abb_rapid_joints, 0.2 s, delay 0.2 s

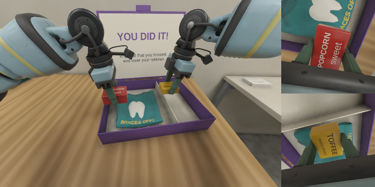R joints 153 24 -103 79 -59 86 133, 577 -97 146, -2 17 -98, -98 -18 -1, 52. L joints 135 32 -74 99 -78 102 -9, 514 114 144, 2 -13 -99, -98 -19 1, 57. Torso joints 254. Base. Head 3 38. Camera 246 4 367, 79 4 -62, 5 -100 0
T_ROB_R: MoveAbsJ [152.6,24.2,-103.0,79.4,-59.3,85.6,132.7], vmax, fine, tool0;
T_ROB_R: g_MoveTo 51.8;
T_ROB_L: MoveAbsJ [134.9,31.7,-73.6,98.6,-77.6,101.8,-8.6], vmax, fine, tool0;
T_ROB_L: g_MoveTo 57.2;
Set_torso [254.1];
Set_base [0.0,0.0,0.0];
Set_head [3.0,38.0];

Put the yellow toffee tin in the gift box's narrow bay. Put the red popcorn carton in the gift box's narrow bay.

T_ROB_R: MoveAbsJ [152.6,24.1,-103.0,79.4,-59.3,85.6,132.8], vmax, fine, tool0;
T_ROB_R: g_MoveTo 50.6;
T_ROB_L: MoveAbsJ [134.9,31.8,-73.6,98.7,-77.5,101.8,-8.6], vmax, fine, tool0;
T_ROB_L: g_MoveTo 54.9;
Set_base [3.4,-33.7,0.0];
